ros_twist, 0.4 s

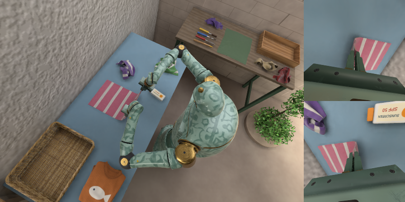R 498 -124 148, 31 0 -95, -95 0 -31, 3. L 499 120 151, 32 0 -95, 95 0 32, 4. Base. Camera 295 417 1148, 8 -43 -90, -90 -42 12

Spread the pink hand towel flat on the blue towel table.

right_twist: {linear: {x: -0.092, y: 0.002, z: -0.095}, angular: {x: 0.01, y: 0.24, z: 0.00}}
right_gripper: {position: 0.000}
left_twist: {linear: {x: -0.089, y: 0.001, z: -0.092}, angular: {x: 0.01, y: 0.24, z: 0.00}}
left_gripper: {position: 0.000}
cmd_vel: {linear: {x: 0.000, y: 0.000}, angular: {z: 0.000}}
